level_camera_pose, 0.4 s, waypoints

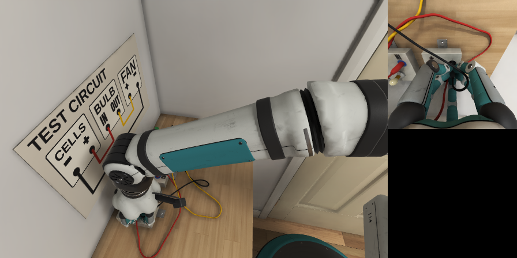R -145 533 215, -13 99 4, -91 -10 -41, 6, tips 0 -12 144, 12 -1 144, 6 9 144, -6 8 143, -10 -3 144. Camera 1452, -1 72 69, 100 1 0
R464633304487599504409490459006t500500500i500500500m500500500r500500500l500500500

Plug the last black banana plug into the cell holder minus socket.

R464635304487599504409490459016t500523483i469508474m481473473r518477475l531510473
